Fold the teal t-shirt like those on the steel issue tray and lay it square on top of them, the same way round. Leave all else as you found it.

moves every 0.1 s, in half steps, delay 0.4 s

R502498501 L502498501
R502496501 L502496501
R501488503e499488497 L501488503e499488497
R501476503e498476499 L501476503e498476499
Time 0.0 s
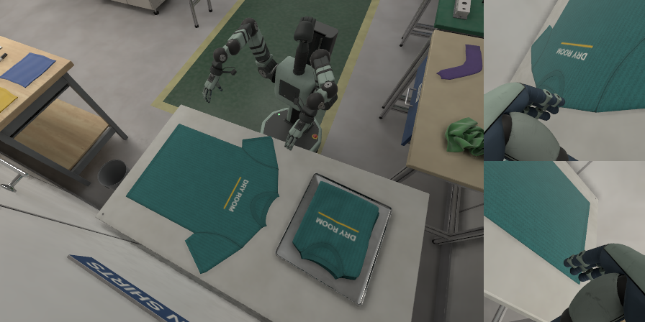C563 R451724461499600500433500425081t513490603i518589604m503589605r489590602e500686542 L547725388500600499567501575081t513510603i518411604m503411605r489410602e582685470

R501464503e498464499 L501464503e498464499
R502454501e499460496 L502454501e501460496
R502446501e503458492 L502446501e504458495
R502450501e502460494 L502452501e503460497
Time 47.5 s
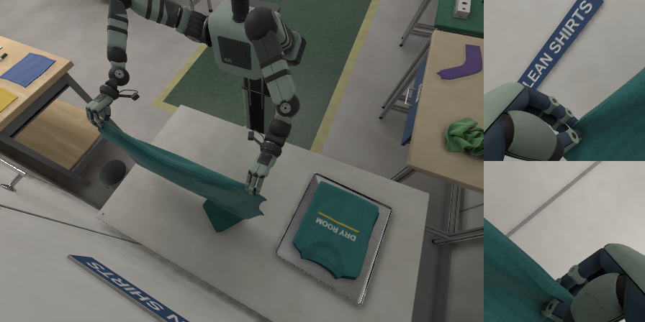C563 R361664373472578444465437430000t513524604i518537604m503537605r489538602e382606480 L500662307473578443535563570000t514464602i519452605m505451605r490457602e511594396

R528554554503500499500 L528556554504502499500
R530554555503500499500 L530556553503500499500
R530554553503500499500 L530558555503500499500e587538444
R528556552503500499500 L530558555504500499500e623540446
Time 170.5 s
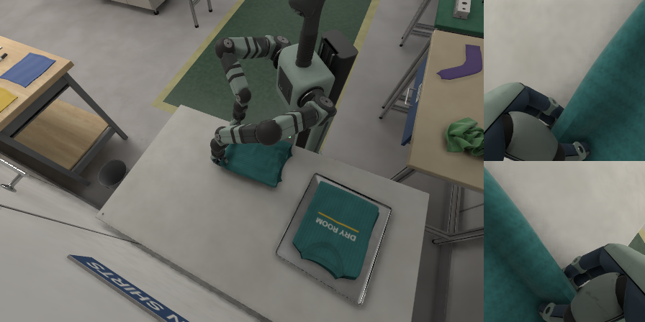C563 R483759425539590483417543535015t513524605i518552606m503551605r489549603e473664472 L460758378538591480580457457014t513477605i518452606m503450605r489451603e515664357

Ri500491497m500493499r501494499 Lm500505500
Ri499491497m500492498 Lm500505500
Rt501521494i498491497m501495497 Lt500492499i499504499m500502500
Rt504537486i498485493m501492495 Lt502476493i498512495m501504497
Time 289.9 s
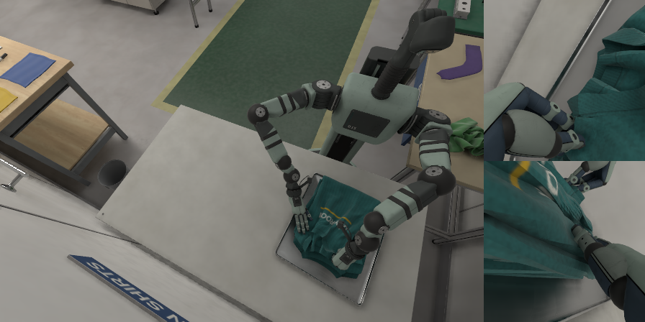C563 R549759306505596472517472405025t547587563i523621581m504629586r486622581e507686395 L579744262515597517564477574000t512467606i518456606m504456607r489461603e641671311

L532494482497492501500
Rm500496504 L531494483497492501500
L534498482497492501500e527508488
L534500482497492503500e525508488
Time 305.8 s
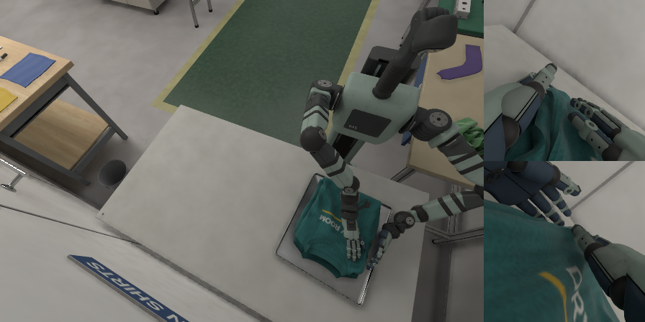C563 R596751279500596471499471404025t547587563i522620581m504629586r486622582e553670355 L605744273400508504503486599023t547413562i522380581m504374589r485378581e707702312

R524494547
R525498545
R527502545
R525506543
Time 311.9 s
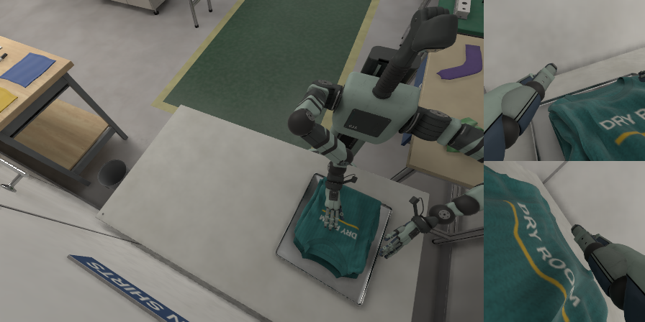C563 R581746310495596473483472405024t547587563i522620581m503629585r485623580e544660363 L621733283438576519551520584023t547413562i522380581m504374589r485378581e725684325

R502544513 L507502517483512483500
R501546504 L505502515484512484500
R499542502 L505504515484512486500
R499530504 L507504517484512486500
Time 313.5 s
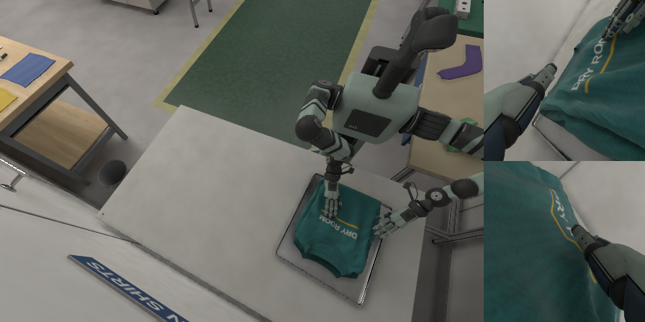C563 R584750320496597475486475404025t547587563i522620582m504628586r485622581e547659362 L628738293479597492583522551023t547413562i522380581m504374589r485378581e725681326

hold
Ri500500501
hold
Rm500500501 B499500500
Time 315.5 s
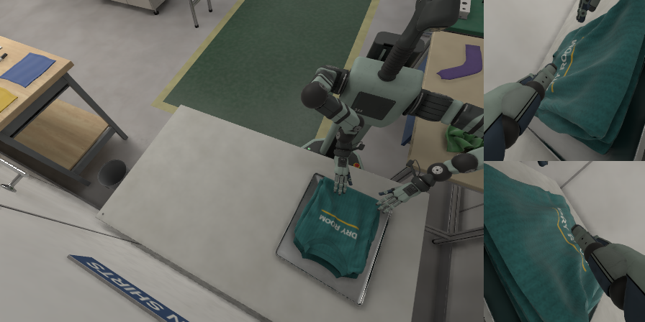C563 R595741343496597478485477404025t547587563i522620582m504629586r485622582e557654389 L640738317482598490585521549023t547413562i522380581m504374589r485378581e736681348

hold
R497500503i500500501 L494500500500498500500
R490502503498500499500 L485502495499496502500
R481508500496502501500 L472506488497494501500
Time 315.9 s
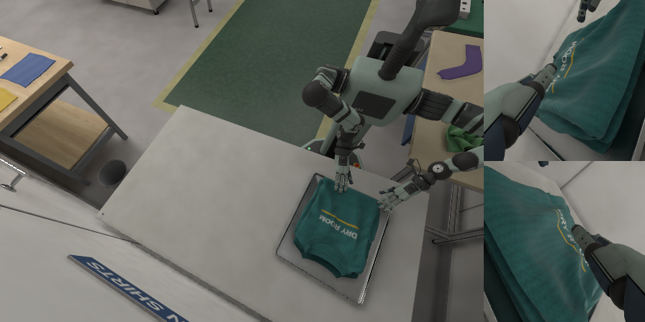C563 R595741344496597477486477404024t547587563i522620581m504628586r485622582e557654389 L640738317482598490585521549023t547413562i522380581m504374589r485378581e736681348

R475512500496502501500 L460510482497490503500
R467514497496502501500 L449514476497486503500
R465514498494502500500i500500499 L444514472497486503500
R466518499494502500500 L440514471496486505500
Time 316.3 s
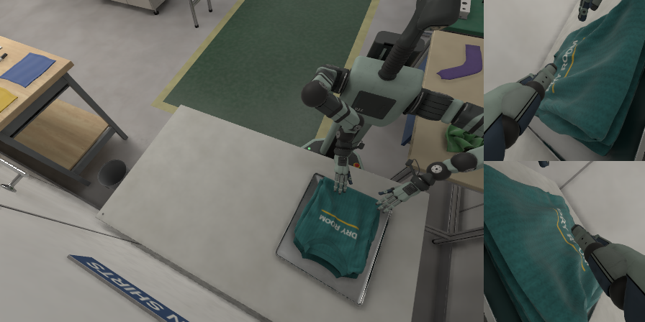C563 R594742344496597477486477404025t547587563i522620581m504628585r485622582e555654390 L639738316481598489584521550023t547413562i522380581m504374589r485378581e735680347

R473522499496502501500 L442516471496484505500
R483528500 L444516472496484505500
R491534501 L447520475496486505500
R497536501 L462532482497490503500
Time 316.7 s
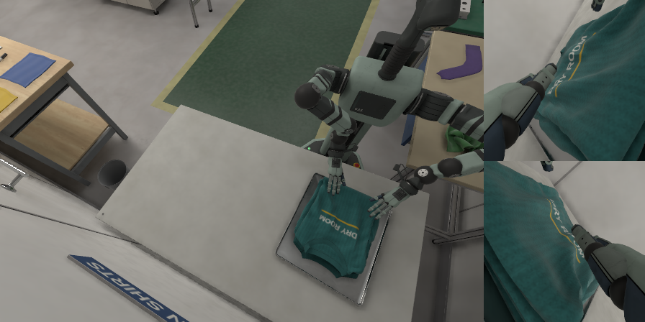C563 R588745342495596473484473405024t547587563i522620582m504628585r485622582e550658391 L628741310481597486579524557023t547413562i522380581m504374589r485378581e723675338

R499538504i500500501 L478546490
R501536504 L492550497499498502500e485538488
R503530503 L499548502e491540490
R504520501 L501536503
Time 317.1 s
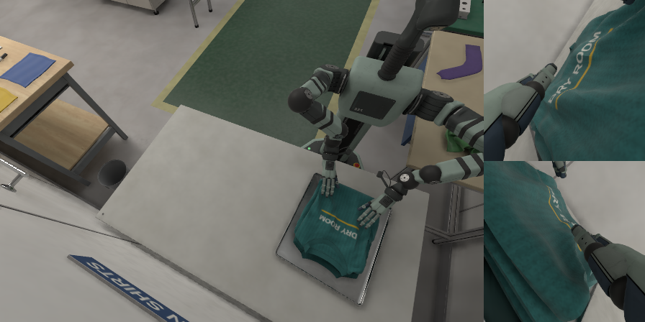C563 R584751342495596472483471406025t547587563i522620581m504628585r485622582e545664391 L616746304479596481571528565023t547413562i522380581m504374589r485378581e708674331

R501512503m500500501 L501522503m500501500
R501506504m500500501 Lm500497496
Rr500499501 Lm500500499
Ri500499500 L499502502m500497495
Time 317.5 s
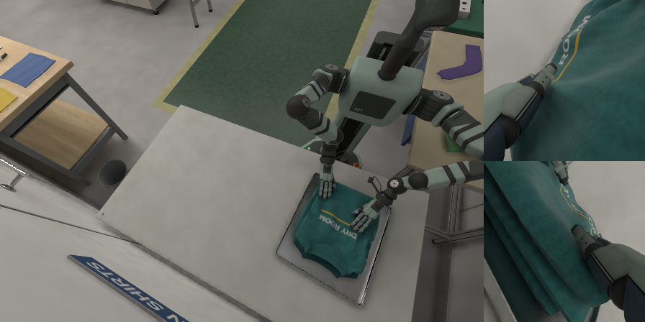C563 R583759342495596471483471406025t547587563i522620582m504629585r485622581e544670389 L613756302479596480569529566023t547413562i522380581m504374589r485378581e703681328

Rm499498502 L499502502m499499498
Rm499498503r500498502 Lm499499497
Rt500500499 Lm500499497
Ri500499502m500497503r500498502 Lm500499496
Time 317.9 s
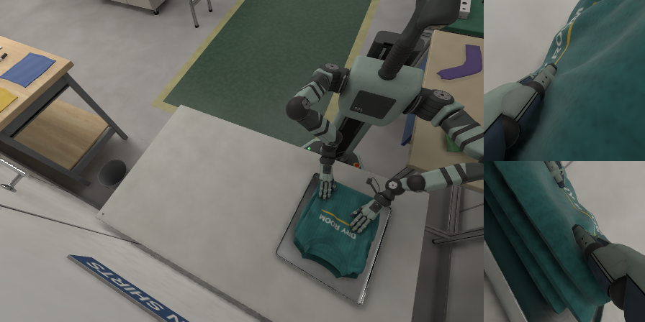C563 R583760342495595471483470406026t547587563i522621581m504630584r485623581e544671388 L613759302479595479569530566024t547413562i522380581m504373588r485378581e703683327

R501498503m500497503 L499494502m500499495
R501492504i501499502r500498502 L499488502m500498493
R501482504e495492507 L499476502m500499496
R501470504t500500501r500499502 L499464502m500500502
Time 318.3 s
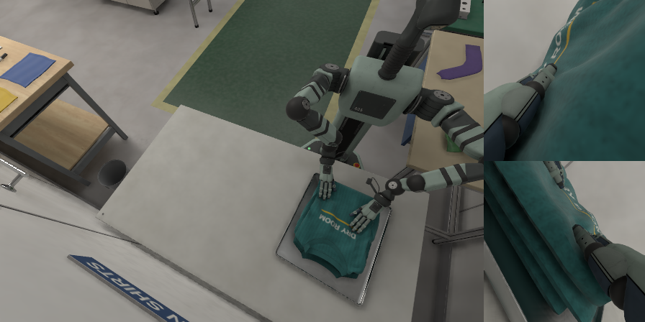C563 R583760342495595470483470406025t546587562i522621580m503630585r485622581e544671388 L613759302479595479569530566024t547413562i522379581m504372587r485378581e703683327

R501458503r500500501 L499452502
R501448503i499500499m500501499r500501499 L501444503m500501504
R501442504 L507438505501500498500m500502504
R500440506500502500500 L511434510504498495500m500500501
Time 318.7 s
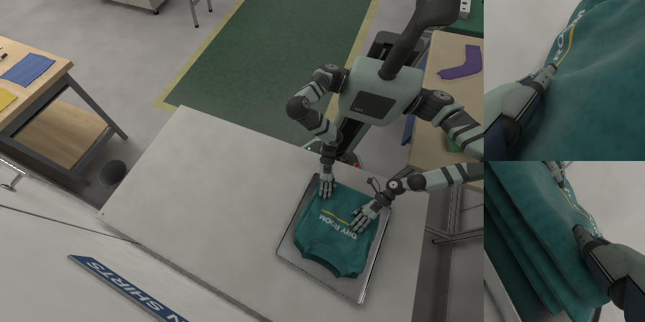C563 R583758342495596471483471406024t547587562i523620582m504628587r485621583e544669390 L613756302479596480569529566025t547413562i522379581m504370581r485378581e703680328

R497438509505504498500 L520436515507496492500
R493438513512508496500e493452538 L527440520510494489500
R493438514517510495500e492456542 L532442524512494489500
R492440516518510496500 L532444524513494488500
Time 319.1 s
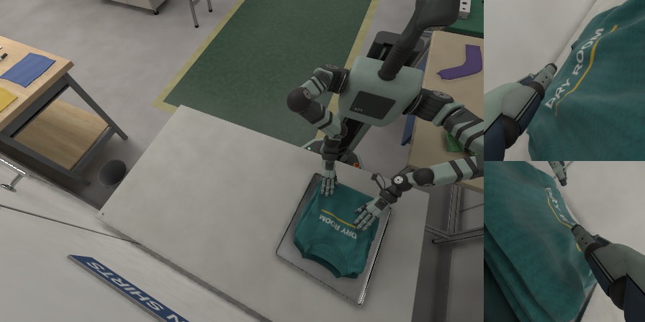C563 R583746342495596471483471406024t547587563i522620582m504628586r485621582e545659393 L614744303480596481569528566025t547413562i522380581m504372586r485378581e706672330

R492440518517510495500i500500501 L534444525513494488500
R492438518517510493500 L534442525513494488500
R492440518517510493500i501500500 L534442525513494488500e512470521
R492440516517510495500 L532442524513494488500
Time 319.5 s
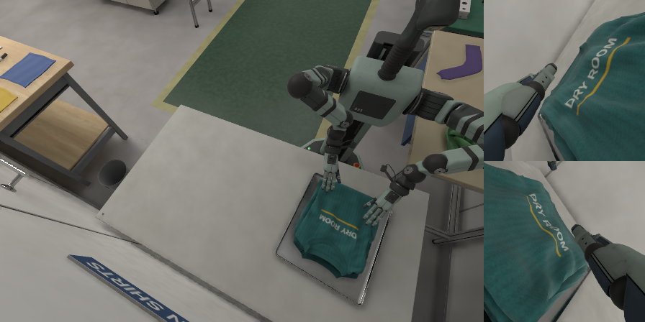C563 R582734345496598481477481405024t547587563i522620581m504629586r485622582e544648402 L621731307487598488568518571025t547413562i522380581m504371586r485378581e708662335

R490440516517510495500i500500499 L534444523513492488500
R490442516517510495500 L534444523512494489500
R490444516517508495500 L530448523512494489500
R492448516517508495500i500500501e502488518 L527452520510494489500
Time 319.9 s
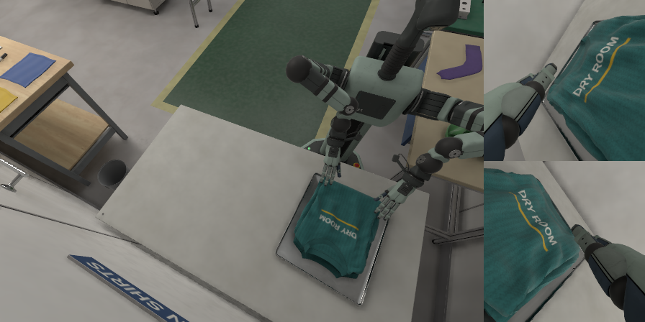C563 R581722348499600492470492405024t547587563i522620582m504629586r485622582e543642410 L628720311495600496566507575025t547413562i522380581m504371586r485378581e711656339

R493458513512508496500e504492512 L522460516510496491500
R495470509510506497500i500500501e512486515 L517470512506498494500
R497478508e514482513 L511480510504498495500
R500486506503502499500e511486510 L508486507
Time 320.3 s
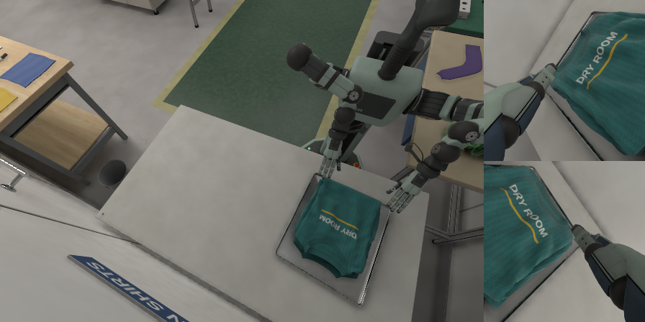C563 R578708352503600506462507408024t547587563i522620581m504629586r485622582e544636419 L636707317504600506561493579025t547413562i522380581m504371586r485378581e714648346

R499494504
Ri500500499 L501498503
hold
hold
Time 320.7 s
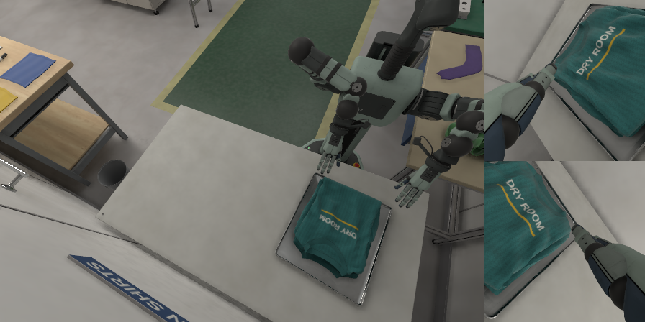C563 R578702353506599512459513410025t547587563i522620582m504629586r485622582e546634421 L639702319508599510559487579025t547413562i522380581m504371586r485378581e714646348

hold
hold
hold
R501500503
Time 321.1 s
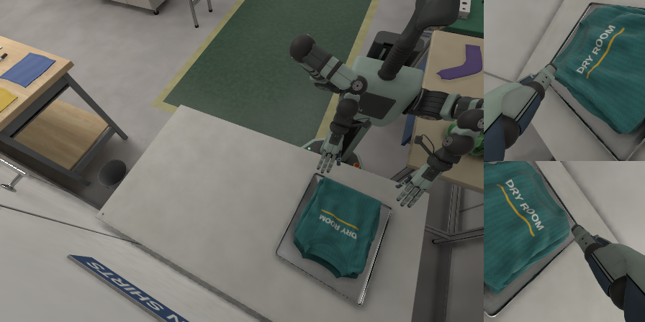C563 R577702354506599512459514410024t547587563i522620581m504629586r485622582e547633422 L640701319508599511559486579025t547413562i522380581m504371586r485378581e714646348

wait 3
Lt503502501i500501502
Lt516516510i499508509m500506505r500502502
Lt518540525i497517515m500516512r501509509
Lt500564537i496523517m500529516r502515513
Lt464576534i497522514m500528513r503523516
Lt451561519i498515509m500521508r503517510
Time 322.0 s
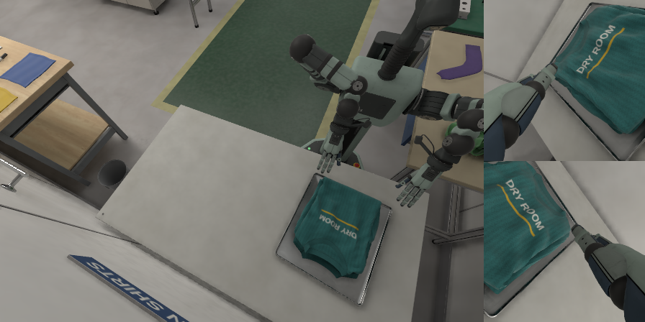C563 R578702354506599512459514410025t547587563i522620581m504629586r485622582e547633422 L640701319508599511559486579027t552416564i522381584m504372587r485378582e714646348

Lt464535504i499509504m500512503r502516507
Lt484518497r501510503
Lt491508498
Rt503498501i500499502 Lr500502501
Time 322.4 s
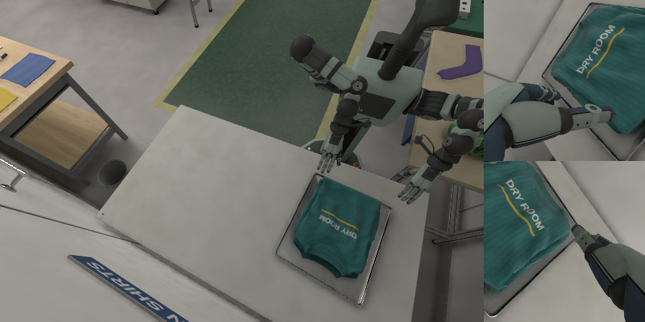C563 R578702354506599512459514410025t547587563i522620581m504629586r485622582e547633422 L640701319508599511559486579076t533493606i518407603m504404604r488400599e714646348

Rt516484509i498492509m500495505r500498502
Rt518460525i497483516m500486512r502491509
Rt500436537i496475519m500472517r503485513
Rt464424534i497477515m500471514r504475516
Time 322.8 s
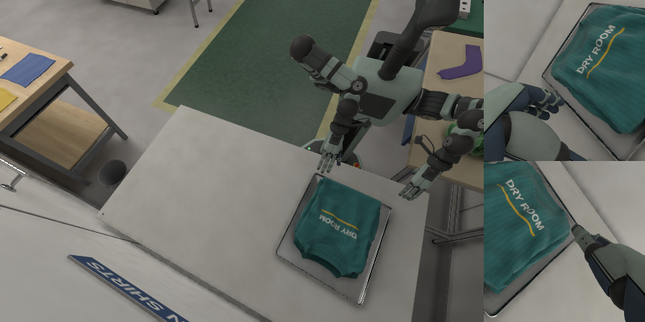C563 R578702354506599512459514410025t547587563i522620581m504629586r485622582e547633422 L640701319508599511559486579081t514510603i518411604m504410605r489410602e714646348

Rt451439518m500479507
Rt464463504m500487502r501485507
Rt484482497r500493503
Rt493493498
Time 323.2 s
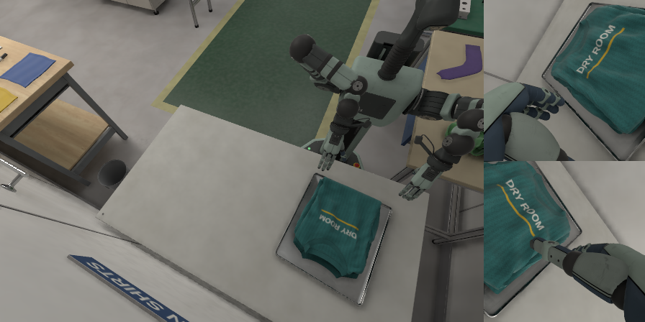C563 R578702354506599512459514410060t553527600i519596601m504602603r488606595e547633422 L640701319508599511559486579081t512511603i518411604m504410605r489410602e714646348

Rt494497499
B497500500
B487500500
B472500500
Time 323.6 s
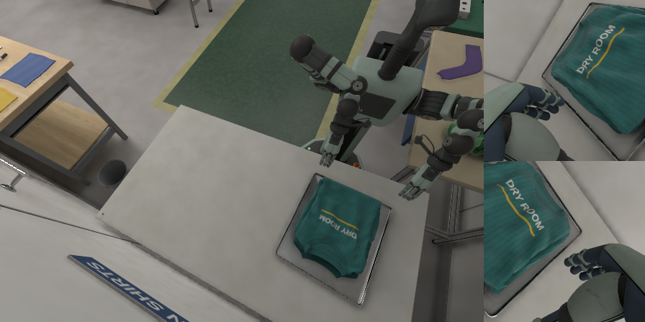C563 R578702354506599512459514410081t518491604i518590604m504590605r489591602e547633422 L640701319508599511559486579081t512511603i518411604m504410605r489410602e714646348

L504494512500500500500 B458500500
B450500500
B449500500
B456500499
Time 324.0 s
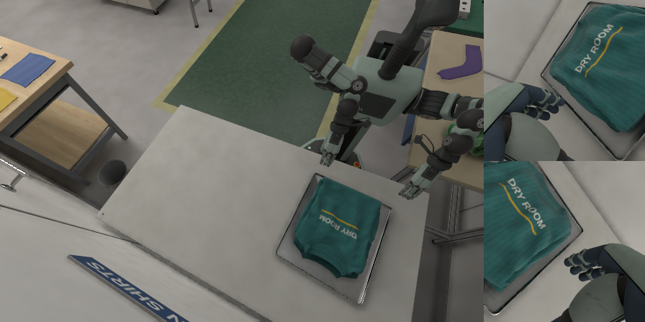C563 R579703357507599513459514410081t513489603i518590604m504590605r489591602e549633427 L642702323509599511559486579081t512511603i518411604m504410605r489410602e717646354

B469500499
B485500500
hold
R496502494502500501500
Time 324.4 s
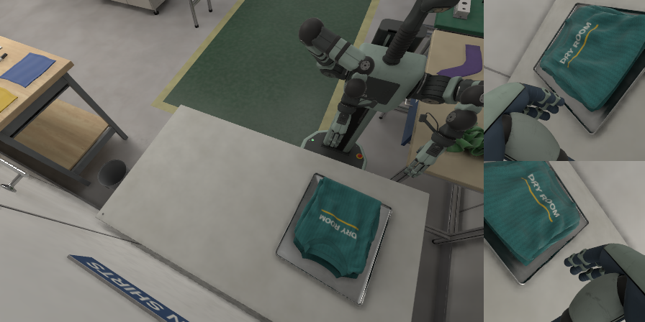C563 R590701379506599512459513410081t513489603i518590604m504590605r489591602e559633446 L653700345508599511559487579081t512511603i518411604m504410605r489410602e726646372

hold
hold
hold
hold
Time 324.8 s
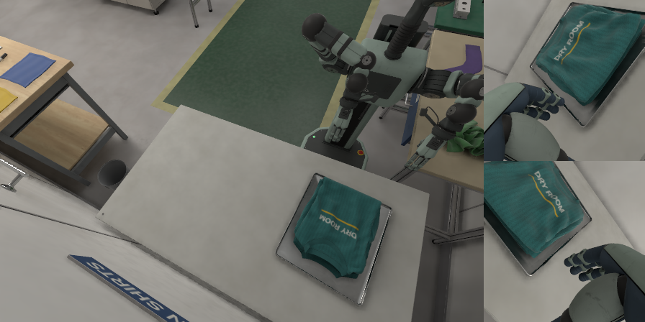C563 R591702381506599513459514410081t513489603i518590604m504590605r489591602e561633449 L653701346509599511559486579081t512511603i518411604m504410605r489410602e727646375

hold
R498502499
hold
hold
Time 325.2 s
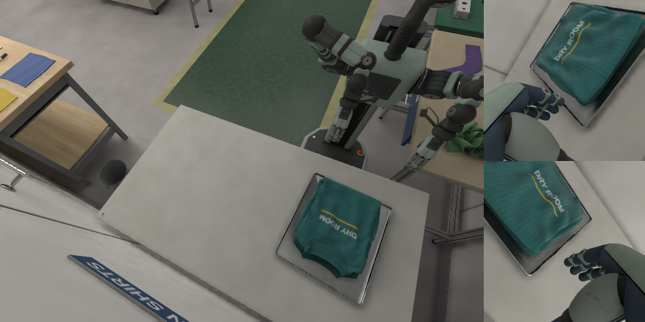C563 R591702381506599513459514410081t513489603i518590604m504590605r489591602e561632449 L654701347508599511559486579081t512511603i518411604m504410605r489410602e728646375

hold
hold
hold
hold
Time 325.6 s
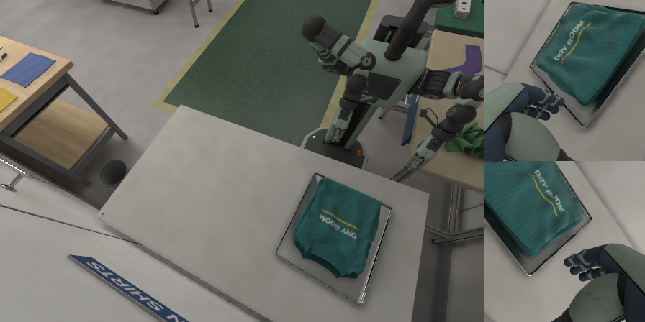C563 R591702381506599513459514410081t513489603i518590604m504590605r489591602e561633449 L653701347509599511559486579081t512511603i518411604m504410605r489410602e728646375

hold
hold
hold
hold
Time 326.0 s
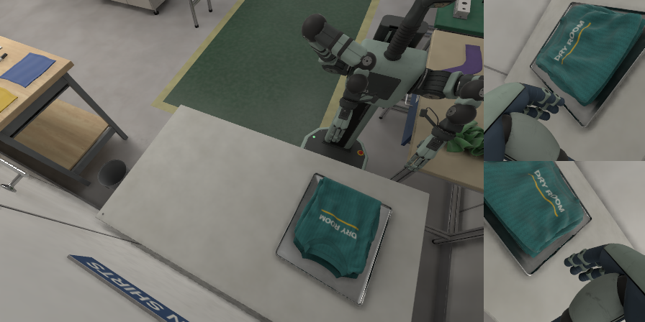C563 R591702381506599513459514410081t513489603i518590604m504590605r489591602e561633449 L654701347509599511559486579081t512511603i518411604m504410605r489410602e728646375

hold
hold
hold
hold
